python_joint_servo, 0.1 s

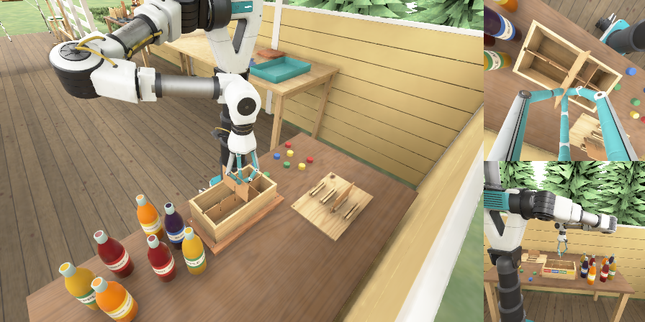R joints 69 63 -92 132 69 -81 -26, 414 -235 182, -1 1 -100, -12 99 1, 0, tips 0 -7 199, 4 3 199, -4 3 199. Torso joints 486. Base. Camera 839 -537 721, -62 44 -66, 57 82 2
arm.servo_j([1.204, 1.103, -1.607, 2.307, 1.207, -1.415, -0.458])
arm.gripper.move(0.000)
arm.move_thumb(0.000, -0.007, 0.199)
arm.move_index(0.004, 0.003, 0.199)
arm.move_middle(-0.004, 0.003, 0.199)
torso.move(0.486)
base.move(0.000, 0.000, 0.000)

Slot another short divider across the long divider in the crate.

arm.servo_j([1.180, 1.096, -1.622, 2.289, 1.176, -1.389, -0.460])
arm.gripper.move(0.043)
arm.move_thumb(0.000, 0.022, 0.186)
arm.move_index(-0.023, -0.020, 0.181)
arm.move_middle(0.022, -0.021, 0.182)
